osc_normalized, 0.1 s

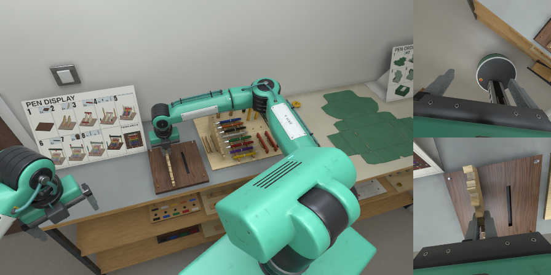R 630 -95 88, 0 0 -100, -37 -93 0, 10. L 426 283 331, 0 0 -100, 0 -100 0, 110. Camera 45 200 915, 50 -44 -75, -63 -78 4

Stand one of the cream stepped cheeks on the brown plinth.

[0.005, 0.001, -0.012, 0.000, 0.000, 0.000, 0.99, 0.000, 0.000, 0.000, 0.000, 0.000, 0.000, -1.00]
